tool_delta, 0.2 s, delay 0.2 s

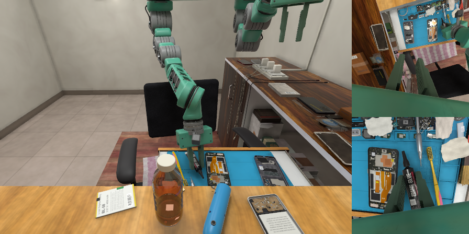R 64 457 449, 9 94 -33, -97 0 -26, 24. L 294 69 505, 2 99 -15, -88 9 46, 26. Base. Camera 1243, -1 49 87, 100 2 0

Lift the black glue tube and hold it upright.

R542468486484517507496 L509508500500500522500 B500500500
